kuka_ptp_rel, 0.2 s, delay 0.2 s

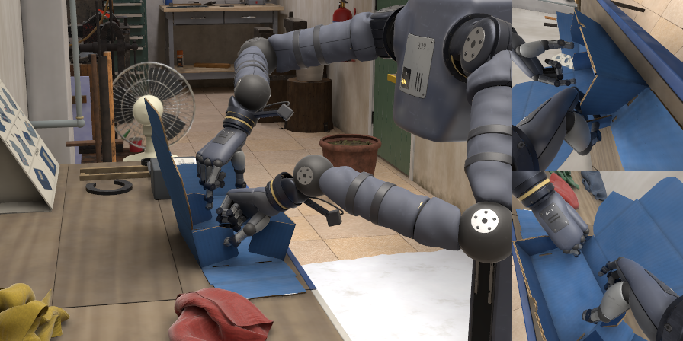R joints 76 37 -92 113 48 -59 50, 496 -39 909, -1 -1 -100, 81 58 -2, 51, tips 15 2 125, 15 92 125, 6 44 74, -10 41 66, -22 40 60. L joints 19 37 -42 115 28 -46 -43, 528 101 860, 70 9 -70, -16 99 -3, 0, tips 11 -36 107, 20 -49 107, 7 -46 61, -10 -43 56, -22 -42 51. Torso joints 708. Base. Camera 817 1547 1372, -23 -94 -24, -97 24 0

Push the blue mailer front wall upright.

R: PTP_REL {A1 0.31, A2 0.87, A3 -0.47, A4 2.02, A5 2.64, A6 2.32, A7 -5.76}
R: GRIP(50.9)
